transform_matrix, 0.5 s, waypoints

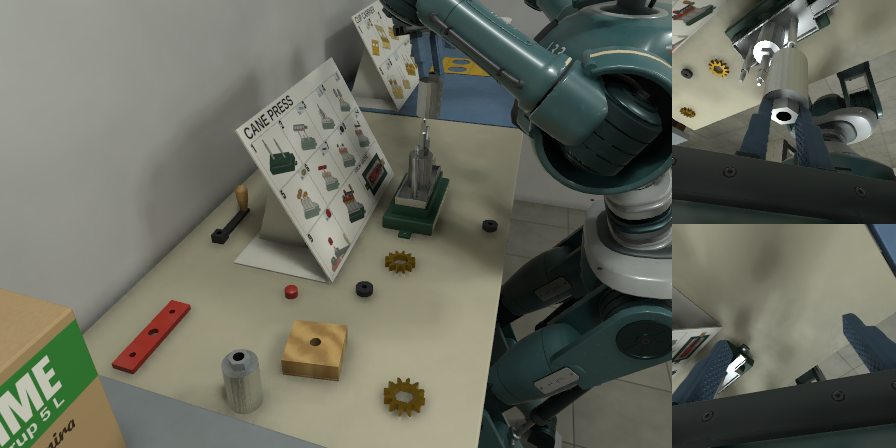R 371 -342 253, 0 0 -100, -50 -86 -1, 110. L 327 -81 276, -27 27 -92, -71 -71 0, 24. Base. Camera 157 903 570, 30 -78 -55, -94 -34 -2
right matrix: 0.864 -0.503 0.004 0.371 -0.503 -0.864 0.004 -0.342 0.002 -0.005 -1.000 0.253; gripper: 0.110
left matrix: 0.653 -0.707 -0.271 0.327 -0.653 -0.707 0.271 -0.081 -0.383 0.000 -0.924 0.276; gripper: 0.024
base: 0.000 0.000 0.000

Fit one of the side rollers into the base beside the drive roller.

right matrix: 0.864 -0.503 0.004 0.371 -0.503 -0.864 0.004 -0.342 0.001 -0.006 -1.000 0.253
left matrix: 0.655 -0.705 -0.272 0.326 -0.651 -0.709 0.271 -0.080 -0.384 0.000 -0.923 0.216; gripper: 0.012
